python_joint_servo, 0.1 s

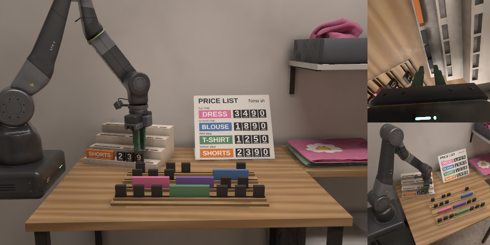R joints -21 36 107 0 36 -133, 446 79 880, 0 0 -100, 43 90 0, 24. Torso joints 465. Base. Camera 572 -1167 1225, 2 98 -20, 100 -3 -1
arm.servo_j([-0.368, 0.627, 1.876, -0.001, 0.633, -2.324])
arm.gripper.move(0.024)
torso.move(0.465)
base.move(0.000, 0.000, 0.000)

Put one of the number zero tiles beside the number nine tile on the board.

arm.servo_j([-0.331, 0.611, 1.865, -0.002, 0.662, -2.106])
